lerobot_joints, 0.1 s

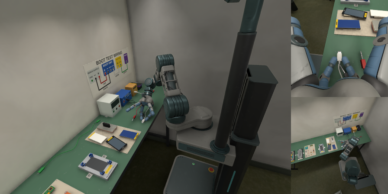R joints -43 96 37 112 -61 64 34, 418 73 29, -9 75 -65, 76 -37 -53, 130, tips 0 -126 136, 126 0 136, 0 23 160, -23 0 159. Torso joints 541. Base. Camera 6 752 635, 42 -76 -49, -89 -44 -9
{"j1.pos": -43.3, "j2.pos": 96.2, "j3.pos": 36.5, "j4.pos": 111.6, "j5.pos": -61.0, "j6.pos": 64.2, "j7.pos": 34.2, "grip.pos": 81, "thumb_x.pos": 0.0, "thumb_y.pos": -126.2, "thumb_z.pos": 135.9, "index_x.pos": 125.7, "index_y.pos": 0.0, "index_z.pos": 136.0, "middle_x.pos": 0.0, "middle_y.pos": 22.7, "middle_z.pos": 159.8, "ring_x.pos": -23.4, "ring_y.pos": 0.0, "ring_z.pos": 159.2, "t1.pos": 540.7, "forward.pos": 0.0, "left.pos": 0.0, "turn_left.pos": 0.0}

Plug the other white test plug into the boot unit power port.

{"j1.pos": -41.9, "j2.pos": 95.1, "j3.pos": 34.5, "j4.pos": 112.5, "j5.pos": -63.2, "j6.pos": 65.0, "j7.pos": 36.5, "grip.pos": 81, "thumb_x.pos": 0.0, "thumb_y.pos": -126.0, "thumb_z.pos": 136.1, "index_x.pos": 125.7, "index_y.pos": 0.0, "index_z.pos": 136.2, "middle_x.pos": -1.0, "middle_y.pos": 22.6, "middle_z.pos": 159.9, "ring_x.pos": -23.2, "ring_y.pos": 1.0, "ring_z.pos": 159.4, "t1.pos": 540.6, "forward.pos": 0.2, "left.pos": 0.0, "turn_left.pos": 0.0}
